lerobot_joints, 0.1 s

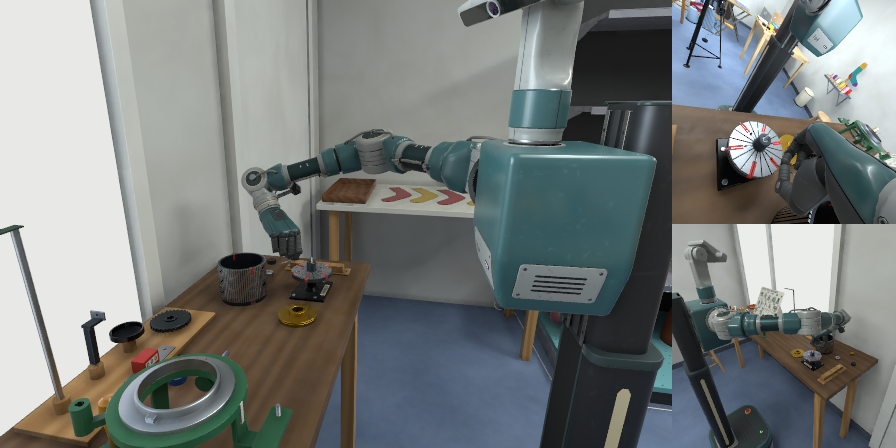R joints 95 48 -113 63 -42 100 54, 507 -281 86, -9 8 -99, -72 68 12, 0, tips 17 40 105, 19 53 108, 7 44 67, -10 41 60, -21 41 54. Torso joints 641. Base. Camera 236 613 469, 16 -94 -29, -99 -17 0
{"j1.pos": 94.6, "j2.pos": 47.8, "j3.pos": -113.1, "j4.pos": 63.3, "j5.pos": -42.4, "j6.pos": 100.0, "j7.pos": 54.4, "grip.pos": 0, "thumb_x.pos": 17.4, "thumb_y.pos": 40.0, "thumb_z.pos": 105.3, "index_x.pos": 19.0, "index_y.pos": 52.6, "index_z.pos": 107.8, "middle_x.pos": 6.9, "middle_y.pos": 43.7, "middle_z.pos": 67.0, "ring_x.pos": -9.6, "ring_y.pos": 41.2, "ring_z.pos": 59.8, "little_x.pos": -21.5, "little_y.pos": 40.8, "little_z.pos": 53.8, "t1.pos": 641.2, "forward.pos": 0.0, "left.pos": 0.0, "turn_left.pos": 0.0}

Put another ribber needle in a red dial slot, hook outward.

{"j1.pos": 95.1, "j2.pos": 55.0, "j3.pos": -111.9, "j4.pos": 72.3, "j5.pos": -38.8, "j6.pos": 86.0, "j7.pos": 70.7, "grip.pos": 0, "thumb_x.pos": 17.7, "thumb_y.pos": 41.0, "thumb_z.pos": 105.2, "index_x.pos": 19.2, "index_y.pos": 50.6, "index_z.pos": 106.8, "middle_x.pos": 6.8, "middle_y.pos": 43.7, "middle_z.pos": 66.9, "ring_x.pos": -9.6, "ring_y.pos": 41.3, "ring_z.pos": 59.6, "little_x.pos": -20.9, "little_y.pos": 40.0, "little_z.pos": 54.6, "t1.pos": 641.2, "forward.pos": 0.1, "left.pos": 0.0, "turn_left.pos": 0.0}
